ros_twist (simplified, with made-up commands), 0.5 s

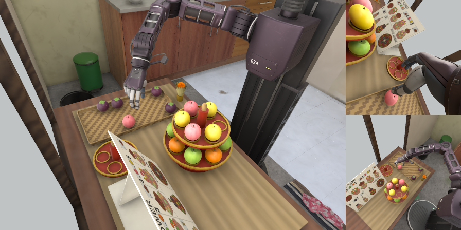R 578 -191 173, 5 4 -100, 82 57 7, 59, tips 13 4 105, 20 75 105, 5 75 105, -8 34 55, -18 33 50. Base. Camera 903 325 659, -51 -53 -67, -75 66 6

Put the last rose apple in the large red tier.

twist: {linear: {x: 0.035, y: -0.097, z: -0.127}, angular: {x: 0.02, y: -0.03, z: 0.56}}
gripper: {position: 0.059}
thumb: {thumb_x: 0.000, thumb_y: 0.000, thumb_z: 0.000}
index: {index_x: 0.000, index_y: 0.000, index_z: 0.000}
middle: {middle_x: 0.000, middle_y: 0.000, middle_z: 0.000}
ring: {ring_x: 0.000, ring_y: 0.000, ring_z: 0.000}
little: {little_x: 0.000, little_y: 0.000, little_z: 0.000}
cmd_vel: {linear: {x: 0.000, y: 0.000}, angular: {z: 0.000}}
